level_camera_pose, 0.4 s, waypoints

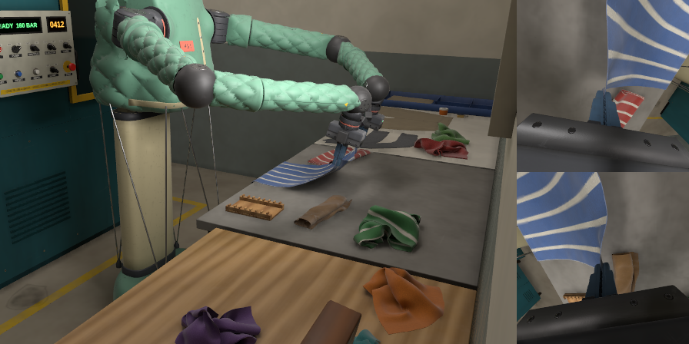R 262 470 1508, -21 97 10, 87 23 -44, 2. L 372 463 1720, -17 97 16, -87 -23 44, 2. Base. Camera 1393, 1 32 95, 100 -2 0
R565618627479597510587523456002 L593616680483597516413477544002 B500500500

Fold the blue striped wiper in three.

R571622624476596512586527456000 L599621677479596519414472544001
